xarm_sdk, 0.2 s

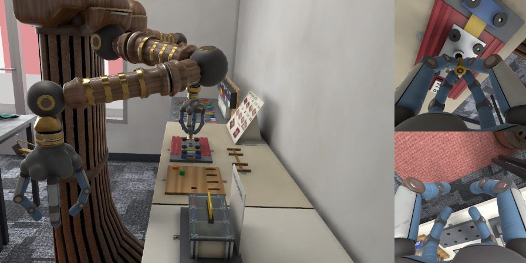R 47 -720 199, 0 0 -100, 94 34 0, 60, tips 0 -40 179, 40 0 179, 0 40 179, -40 0 179. L 402 265 125, 0 0 -100, -25 -97 0, 20, tips 0 20 179, 20 0 179, 0 -20 179, -20 0 179. Base. Camera 349 -1459 644, 5 96 -29, 100 -3 5
right.set_servo_cartesian([47.3, -720.2, 198.7, 179.9, 0.0, 110.1])
right.set_gripper_position(260)
right.move_thumb(0.0, -39.8, 178.7)
right.move_index(39.6, 0.0, 178.8)
right.move_middle(0.0, 39.6, 178.7)
right.move_ring(-39.7, 0.0, 178.8)
left.set_servo_cartesian([402.0, 264.5, 124.7, 180.0, 0.1, -14.5])
left.set_gripper_position(88)
left.move_thumb(0.0, 19.7, 178.8)
left.move_index(19.7, -0.1, 179.2)
left.move_middle(-0.2, -20.2, 178.7)
left.move_ring(-20.3, -0.2, 178.7)
base.move(0.0, 0.0, 0.0)

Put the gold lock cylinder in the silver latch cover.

right.set_servo_cartesian([47.4, -720.3, 198.6, 179.9, 0.0, 110.1])
right.move_thumb(0.0, -39.4, 179.0)
right.move_index(39.6, 0.0, 179.4)
right.move_middle(0.0, 39.6, 179.4)
right.move_ring(-39.6, 0.0, 179.4)
left.set_servo_cartesian([402.4, 272.1, 110.3, 180.2, 0.1, -14.4])
left.set_gripper_position(24)
left.move_thumb(0.0, 9.2, 173.3)
left.move_index(3.8, 0.1, 170.8)
left.move_middle(-0.2, -6.6, 171.2)
left.move_ring(-5.2, 0.1, 170.7)
base.move(-0.1, 0.0, 0.0)
